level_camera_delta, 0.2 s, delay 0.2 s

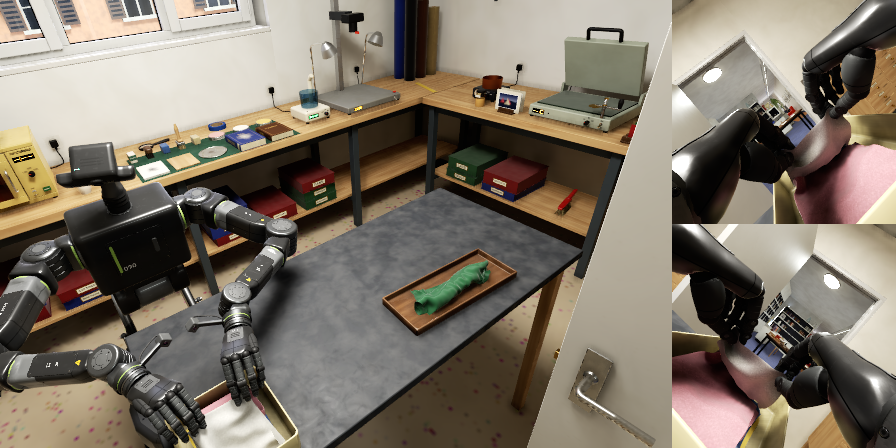R -326 717 434, 58 71 -40, 63 -70 -34, 0, tips 16 45 121, 22 59 126, 4 57 125, -13 51 122, -27 53 109. L -247 718 494, 23 71 -66, -14 70 70, 0, tips 17 -45 122, 23 -56 127, 4 -52 125, -13 -47 121, -28 -49 109. Base. Camera 823, -4 54 84, 100 8 0

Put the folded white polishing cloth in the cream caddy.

R490509513499500500501t504525486i498480491m501491496r500500500l500500500 L490509513499500499500t502474486i496524489m501509495r500500500l500500500 B500500500
